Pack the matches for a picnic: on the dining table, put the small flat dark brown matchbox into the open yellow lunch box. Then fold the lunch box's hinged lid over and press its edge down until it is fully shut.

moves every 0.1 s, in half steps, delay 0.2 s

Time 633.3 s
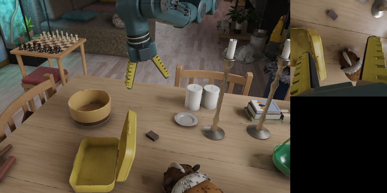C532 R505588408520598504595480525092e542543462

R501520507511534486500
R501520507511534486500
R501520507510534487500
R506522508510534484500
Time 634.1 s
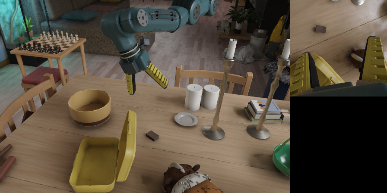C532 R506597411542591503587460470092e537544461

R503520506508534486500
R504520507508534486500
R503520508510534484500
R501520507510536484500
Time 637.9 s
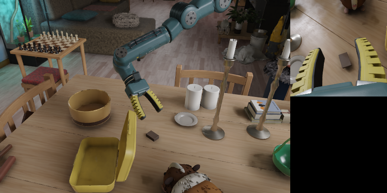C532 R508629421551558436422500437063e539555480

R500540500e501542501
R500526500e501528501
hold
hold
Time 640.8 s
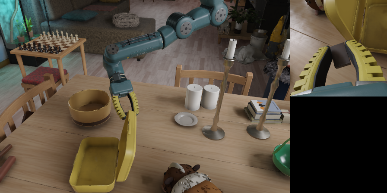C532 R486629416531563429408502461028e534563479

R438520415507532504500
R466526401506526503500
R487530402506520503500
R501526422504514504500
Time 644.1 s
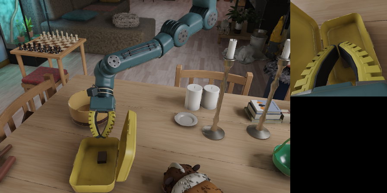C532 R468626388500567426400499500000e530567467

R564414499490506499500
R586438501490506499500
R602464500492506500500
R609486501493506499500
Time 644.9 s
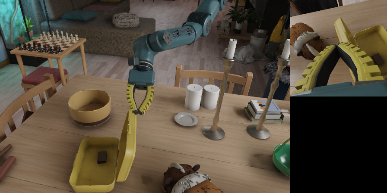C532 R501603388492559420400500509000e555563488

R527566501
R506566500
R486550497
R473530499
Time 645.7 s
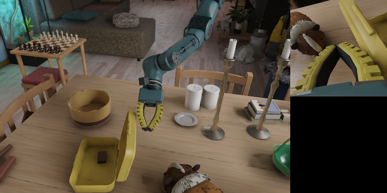C532 R504619388491557418401500511000e558569491

R441480489
R439486487500498500500
R434492487
R429496486
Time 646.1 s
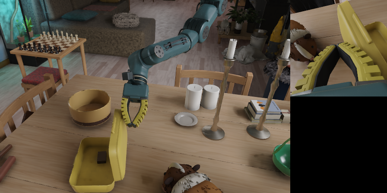C532 R491614386492557418400500510000e553569484

R424506486500498500500
R421514486
R419524485501498501500
R424532483
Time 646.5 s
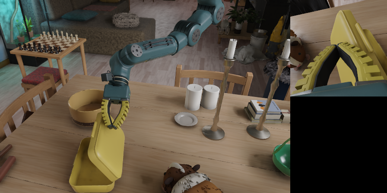C532 R476615383494557418400500508000e542569475

R428540485500498500500
R432548486
R441556486
R452558489501500501500
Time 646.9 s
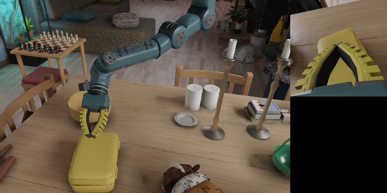C532 R460622379496557418400501506000e527568466

R472552497
R489542503
R503538508
R508532511
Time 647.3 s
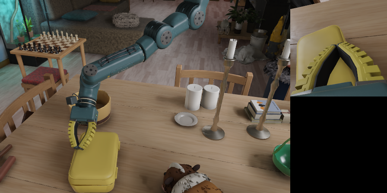C532 R451633378496557418400500505000e514565458

R514534514
R518542518
R520542520
hold
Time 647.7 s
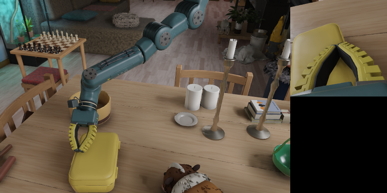C532 R451635378495556417400499506000e513567459

hold
R511522511
R504500504
R503474503e513506504
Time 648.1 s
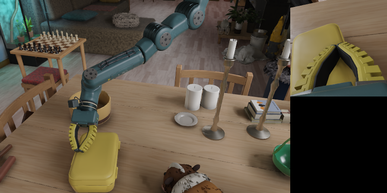C532 R451635378494555417400499506000e514567459

R500446506500500500540e524512516
R500426520500500500540
R500424537500500500540
R503440540500498500540
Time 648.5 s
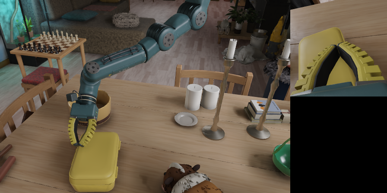C532 R451628379495557418400500506006e516568460

R504456530500498500540
R500476514500500500540
R501492504499500499540
R500500500499500499534
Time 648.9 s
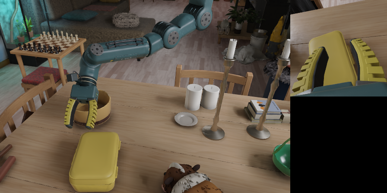C532 R451616387495558418400499506052e521568466

hold
hold
hold
hold
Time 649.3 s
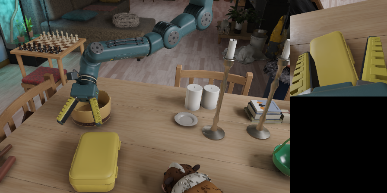C532 R452616387495557418400500506092e522568467

hold
hold
hold
hold
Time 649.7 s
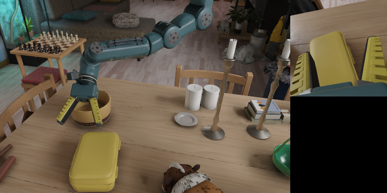C532 R452616387495557418400500506092e522568467

hold
hold
hold
hold
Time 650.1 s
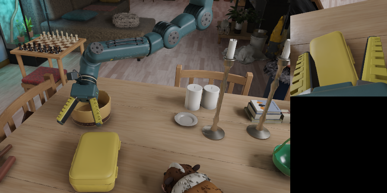C532 R452616387495557418400500506092e522568467

done
